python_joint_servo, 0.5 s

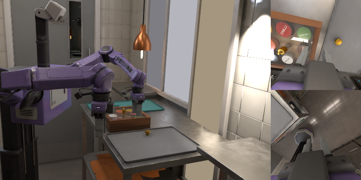R joints 151 66 39 108 -32 -111 64, 453 -354 197, 0 -1 -100, 6 -100 1, 32. L joints 127 37 48 100 -38 -83 103, 513 186 104, -1 0 -100, 52 -85 0, 50. Torso joints 767. Base. Camera 695 -1203 561, -13 97 -22, 99 15 4
right.servo_j([2.643, 1.159, 0.679, 1.887, -0.562, -1.937, 1.118])
right.gripper.move(0.032)
left.servo_j([2.216, 0.644, 0.842, 1.740, -0.670, -1.454, 1.790])
left.gripper.move(0.050)
torso.move(0.767)
base.move(0.000, 0.000, 0.000)

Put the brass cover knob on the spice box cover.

right.servo_j([2.646, 1.159, 0.678, 1.889, -0.560, -1.939, 1.120])
left.servo_j([1.987, 0.342, 0.925, 1.331, -0.623, -1.442, 1.728])
